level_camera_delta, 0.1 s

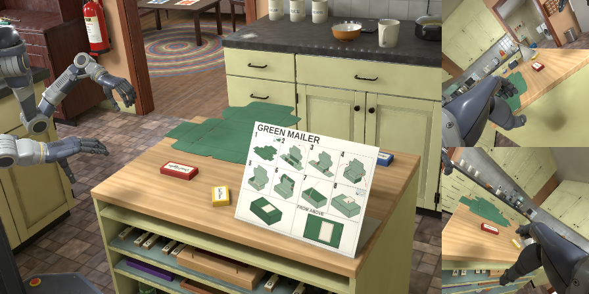R -445 704 1312, 42 87 27, 73 -50 47, 96, tips 15 -12 123, 21 106 124, 4 106 125, -13 107 122, -28 104 102. L -442 754 1851, 33 90 -26, -72 43 55, 52, tips 15 -13 124, 21 -80 126, 4 -80 125, -12 -81 122, -27 -83 110. Base. Camera 885, -4 46 89, 100 9 0

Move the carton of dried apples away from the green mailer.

R501500500500500500500t500500500 L500500500500500500501t500500500i500500500m500499500r500500500l500500500 B507552461
